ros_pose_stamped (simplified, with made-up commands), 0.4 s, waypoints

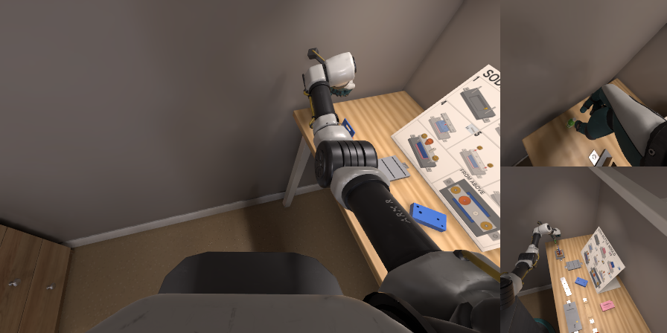R 727 -285 86, 18 11 -98, 70 -71 5, 8, tips 15 30 124, 15 63 125, 6 44 74, -10 41 66, -21 39 60. Base. Camera 66 -3 615, 55 1 -84, 1 -100 0
pose: {position: {x: 0.7274, y: -0.2850, z: 0.0858}, orientation: {x: -0.920, y: -0.378, z: -0.104, w: 0.015}}
gripper: {position: 0.0084}
thumb: {thumb_x: 0.0151, thumb_y: 0.0302, thumb_z: 0.1245}
index: {index_x: 0.0154, index_y: 0.0633, index_z: 0.1251}
middle: {middle_x: 0.0063, middle_y: 0.0439, middle_z: 0.0738}
ring: {ring_x: -0.0095, ring_y: 0.0408, ring_z: 0.0656}
little: {little_x: -0.0210, little_y: 0.0393, little_z: 0.0598}
base: {forward: 0.0000, left: 0.0000, turn_left: 0.000}

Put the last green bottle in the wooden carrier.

pose: {position: {x: 0.7326, y: -0.2817, z: 0.0567}, orientation: {x: -0.919, y: -0.378, z: -0.108, w: 0.013}}
gripper: {position: 0.0088}
thumb: {thumb_x: 0.0152, thumb_y: 0.0300, thumb_z: 0.1245}
index: {index_x: 0.0153, index_y: 0.0638, index_z: 0.1252}
middle: {middle_x: 0.0062, middle_y: 0.0438, middle_z: 0.0731}
little: {little_x: -0.0216, little_y: 0.0393, little_z: 0.0592}
base: {forward: 0.0001, left: 0.0000, turn_left: 0.000}
